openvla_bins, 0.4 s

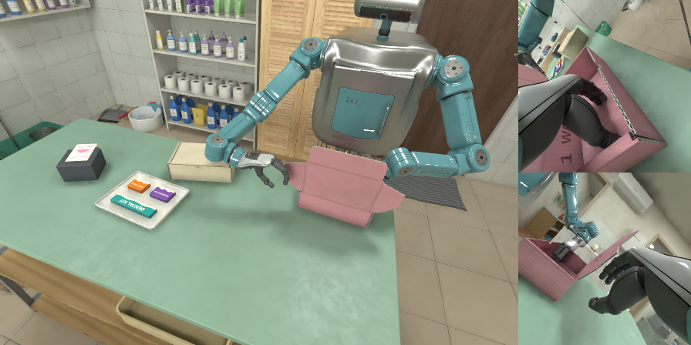R 60 29 859, 56 75 36, 77 -30 -56, 40, tips 15 19 125, 21 74 125, 4 74 125. L 321 95 961, -8 82 56, 93 26 -25, 76, tips 15 -1 124, 21 -91 126, 4 -92 126. Base. Camera 1465, 3 -78 -63

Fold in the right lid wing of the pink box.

144 104 152 127 138 135 105 128 128 128 129 128 128 128 128 128 128 128 128 128 128 128 200 128 128 128 128 128 128 128 128 128 128 128 128
